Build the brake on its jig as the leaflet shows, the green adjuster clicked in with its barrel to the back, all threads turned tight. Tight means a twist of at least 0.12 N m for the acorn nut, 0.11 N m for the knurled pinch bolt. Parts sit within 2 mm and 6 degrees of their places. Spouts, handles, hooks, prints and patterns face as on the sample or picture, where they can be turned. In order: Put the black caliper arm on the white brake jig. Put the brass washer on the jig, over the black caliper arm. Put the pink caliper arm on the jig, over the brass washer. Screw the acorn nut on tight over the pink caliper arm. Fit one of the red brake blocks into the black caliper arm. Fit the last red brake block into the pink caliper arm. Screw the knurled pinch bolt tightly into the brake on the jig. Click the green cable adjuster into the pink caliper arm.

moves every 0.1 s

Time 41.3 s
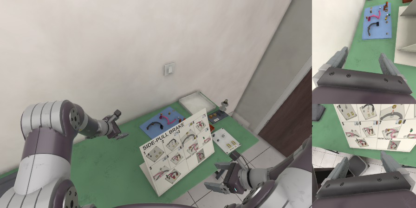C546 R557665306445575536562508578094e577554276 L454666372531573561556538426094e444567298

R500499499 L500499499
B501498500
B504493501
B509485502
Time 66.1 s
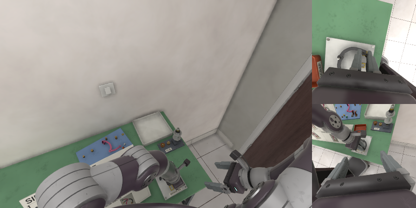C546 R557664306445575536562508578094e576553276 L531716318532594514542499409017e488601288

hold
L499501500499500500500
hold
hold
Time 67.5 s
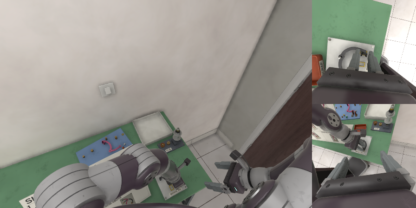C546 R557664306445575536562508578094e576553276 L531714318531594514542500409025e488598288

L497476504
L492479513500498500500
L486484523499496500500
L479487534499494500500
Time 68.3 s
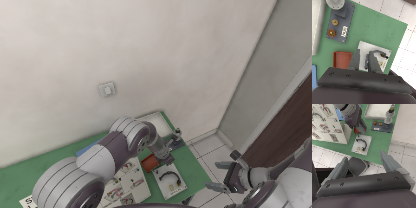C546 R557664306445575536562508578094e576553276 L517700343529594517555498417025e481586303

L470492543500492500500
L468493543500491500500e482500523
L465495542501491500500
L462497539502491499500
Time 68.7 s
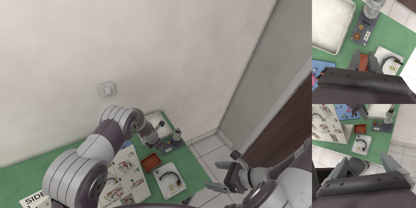C546 R557664306445575536562508578094e576553276 L505698360528594520564497423025e473586314

L460500536502491499500
L457502533502491499500
L455504531503490499500
L453506528504490499500
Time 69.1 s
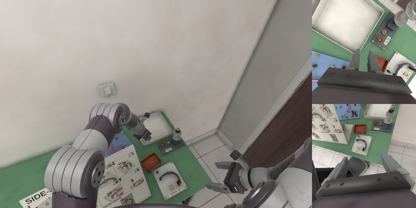C546 R557664306445575536562508578094e576553275 L485699377526593526575497434025e463590320

L453507527504491499500
L453507526504491499500
L452507526505490498500
L452508525505490498500
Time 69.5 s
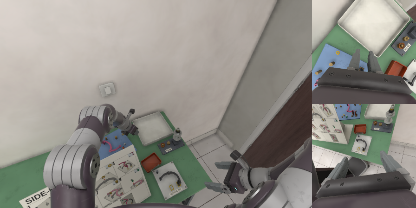C546 R557664306445575536562508578094e576553275 L464702389525590535583499445025e451597323

L453509524505491499500
L458510522505492499500
L465511518505493499500
L478514511504495499500
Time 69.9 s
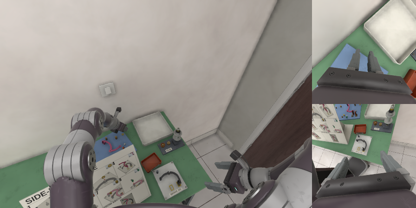C546 R557664306445575536562508578094e576553275 L446707398522588543589499455025e441606325

L490517505502497500500
L497515502
L500511500
L501507499
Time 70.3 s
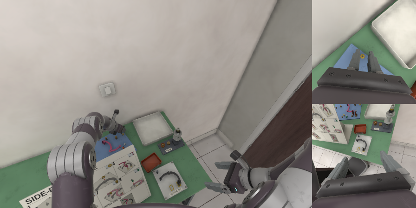C546 R557664306445575536562508578094e576553275 L444713400521587545590500457025e440613326

L500504499
hold
hold
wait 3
L501499499
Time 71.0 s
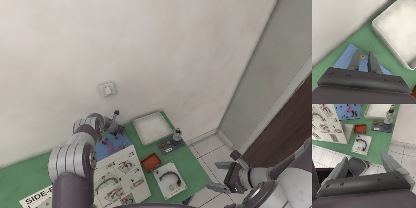C546 R557664306445575536562508578094e576553275 L444714400521587545590500457025e440614326

hold
hold
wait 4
L500505499
L500511500
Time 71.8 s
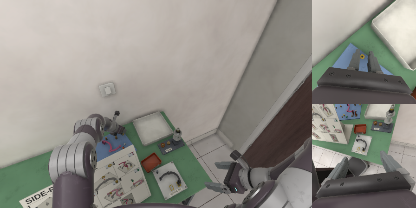C546 R557664306445575536562508578094e576553275 L444716400521587545590500457025e440615326

L499514500501500500500
L499512500
L500507499
hold
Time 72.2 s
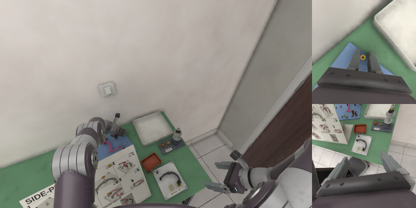C546 R557664306445575536562508578094e576553275 L444721400521587545590500457025e440621326

hold
hold
L499500500
L499500500500500499500
L500501499
